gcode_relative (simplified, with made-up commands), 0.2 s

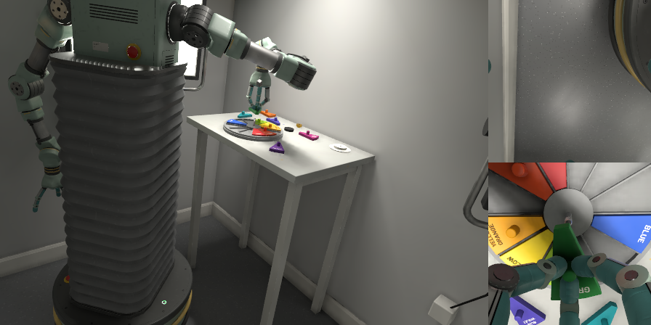R 394 -389 961, 0 0 -100, 44 90 0, 7, tips 0 -11 145, 10 5 145, -11 6 145. L 106 388 456, 0 0 -100, 0 -100 0, 142, tips 0 82 147, 71 -41 147, -71 -41 147. Base. Camera -1027 -555 1288, 92 12 -38, 18 -97 13

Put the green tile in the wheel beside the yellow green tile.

T1 G91 G1 X18.5 Y11.3 Z-21.9 A-0.2 B0.1 C2.2 S0.0
T2 G91 G1 X0.2 Y0.4 Z-0.4
